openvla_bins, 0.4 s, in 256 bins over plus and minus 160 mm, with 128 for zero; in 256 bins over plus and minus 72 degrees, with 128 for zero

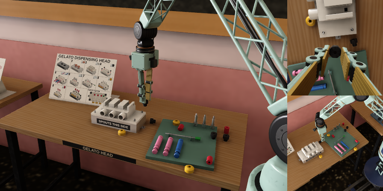R 8 8 1424, 0 92 39, 59 -31 74, 30. Base. Camera 765, 2 -92 -40

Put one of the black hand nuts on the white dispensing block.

47 114 144 129 83 108 29 128 128 128
